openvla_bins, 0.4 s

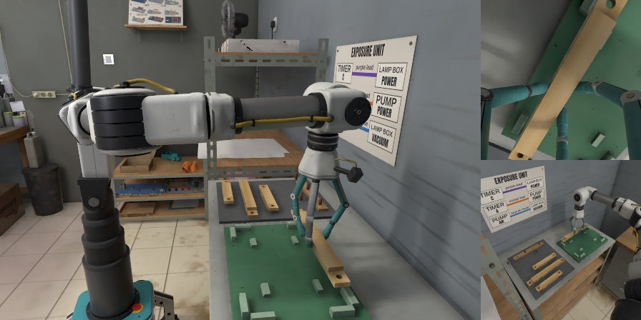R 160 168 661, -2 95 31, -99 2 -11, 37, tips 0 -25 200, 21 13 202, -20 14 202. Base. Camera 1307, 1 -95 -30

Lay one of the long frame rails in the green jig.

128 137 125 128 128 128 32 128 128 128 128 128 128 128 128 128 128 128 128
